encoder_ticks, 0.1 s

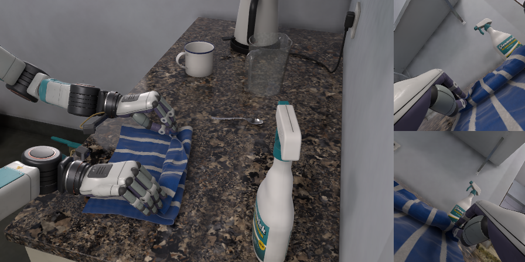R joints 75 25 -101 101 -19 -78 107, 633 4 36, 73 5 -68, 68 -1 73, 0, tips 17 46 122, 21 59 122, 3 51 125, -13 48 119, -28 51 106. L joints 15 36 -24 116 -24 -47 61, 600 233 36, 73 5 -69, -68 -10 -73, 0, tips 16 -41 123, 22 -54 121, 4 -51 123, -12 -48 120, -28 -50 106. Torso joints 379. Camera 815 -490 574, -17 79 -59, 98 21 1
2900,2335,893,3202,1835,1164,3261,0,17,46,122,21,59,122,3,51,125,-13,48,119,-28,51,106,2217,2460,1779,3367,1773,1518,2747,0,16,-41,123,22,-54,121,4,-51,123,-12,-48,120,-28,-50,106,379

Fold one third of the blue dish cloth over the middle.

2900,2334,893,3200,1835,1165,3261,0,16,49,119,20,60,122,3,54,124,-14,58,121,-30,59,108,2217,2460,1779,3367,1773,1518,2747,0,17,-62,112,21,-43,117,5,-44,120,-12,-48,120,-28,-50,106,379
